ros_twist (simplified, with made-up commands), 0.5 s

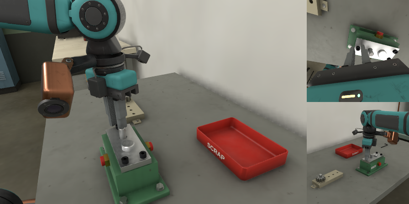R 418 -239 93, 0 0 -100, 30 -95 0, 19. Camera 279 -635 323, 47 78 -42, 84 -54 -7

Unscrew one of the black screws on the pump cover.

twist: {linear: {x: 0.000, y: -0.001, z: 0.000}, angular: {x: 0.01, y: 0.00, z: 0.00}}
gripper: {position: 0.000}
